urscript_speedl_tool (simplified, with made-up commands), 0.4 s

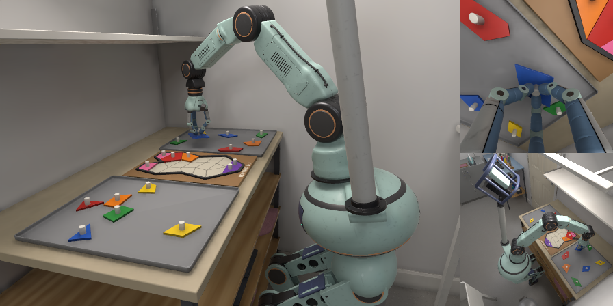R -147 331 1262, -1 100 0, -99 -1 11, 8, tips 0 -13 146, 10 6 145, -10 6 146. Base. Camera 404, -1 33 95, 100 4 0

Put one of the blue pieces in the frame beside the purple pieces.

speedl(in_tool([0.202, -0.083, -0.017, 0.00, 0.02, 1.12]), a=5)
rq_move(255)
set_thumb([0.000, 0.000, 0.000])
set_index([0.000, 0.000, 0.000])
set_middle([0.000, 0.000, 0.000])
set_base([0.000, 0.000, 0.000])
